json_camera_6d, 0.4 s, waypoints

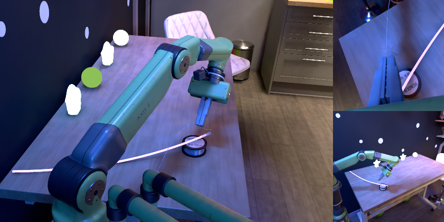R 89 47 963, -29 95 -15, -92 -23 32, 0. Camera 1512, 4 -87 -50
{"arm": {"position": [0.089, 0.047, 0.963], "rotation": [-0.269, -0.230, -0.935, -0.919, -0.228, 0.321], "gripper": 0.000}}

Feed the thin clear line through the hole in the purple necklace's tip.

{"arm": {"position": [0.089, 0.047, 0.963], "rotation": [-0.269, -0.230, -0.935, -0.919, -0.228, 0.321], "gripper": 0.000}}
